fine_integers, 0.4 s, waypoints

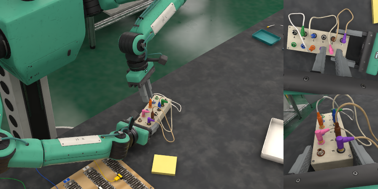R 518 95 31, -26 92 -30, 96 28 0, 76. L 506 117 128, 25 8 -96, 27 -96 -1, 19. Camera 1299 -753 1103, -53 56 -63, 73 68 0
51802,9530,3084,-11875,-15773,-8714,7593,50577,11744,12843,-30435,-4251,-4062,1946

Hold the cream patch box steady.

51777,9529,3141,-11838,-15729,-8727,3593,52900,8850,10432,-30448,-4251,-4088,1946
